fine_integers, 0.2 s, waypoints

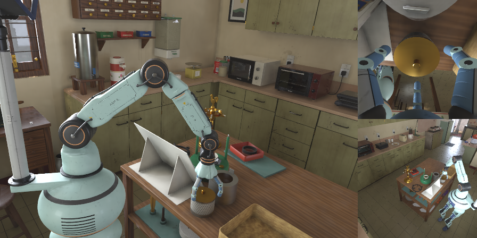R -101 -509 109, 0 1 -100, -100 -9 0, 121, tips 0 -69 146, 59 34 147, -59 34 147. Base. Camera -1019 -162 846, 90 -21 -38, -21 -98 5
-10070,-50894,10949,-23138,21087,73,12114,0,-6871,14633,5930,3405,14675,-5935,3443,14672,0,0,0

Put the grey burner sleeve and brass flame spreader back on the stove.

-10040,-50870,9184,-23147,21103,61,12183,0,-6933,14619,5953,3428,14669,-5958,3465,14667,7,14,0
